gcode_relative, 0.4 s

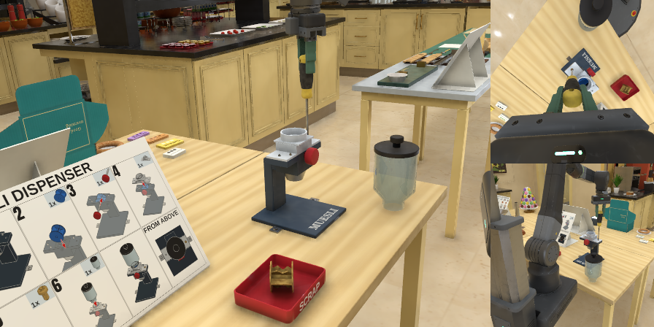R 567 -102 1117, 0 0 -100, -61 80 0, 31. Base. Camera 281 1008 1325, 35 -86 -36, -93 -36 -6

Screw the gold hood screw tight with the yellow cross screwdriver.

G91 G1 X1.1 Y-1.3 Z5.7 A0.2 B-0.1 C21.4 S0.4
